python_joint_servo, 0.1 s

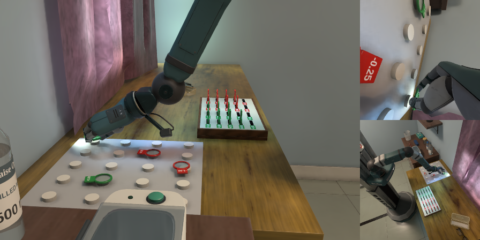R joints -28 77 77 -34 -62, 708 313 33, 74 -22 -64, 30 95 2, 8, tips 15 30 124, 15 63 125, 7 44 69. Torso joints 714. Base. Camera 85 833 354, 54 -77 -33, -82 -58 0
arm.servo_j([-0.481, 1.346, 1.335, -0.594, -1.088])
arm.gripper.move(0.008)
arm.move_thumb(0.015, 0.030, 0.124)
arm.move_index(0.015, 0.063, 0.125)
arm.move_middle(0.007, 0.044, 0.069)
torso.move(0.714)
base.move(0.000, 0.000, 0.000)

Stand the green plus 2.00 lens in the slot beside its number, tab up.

arm.servo_j([-0.467, 1.185, 1.487, -0.579, -1.023])
arm.gripper.move(0.000)
arm.move_thumb(0.016, 0.038, 0.122)
arm.move_index(0.016, 0.055, 0.123)
arm.move_middle(0.007, 0.044, 0.067)
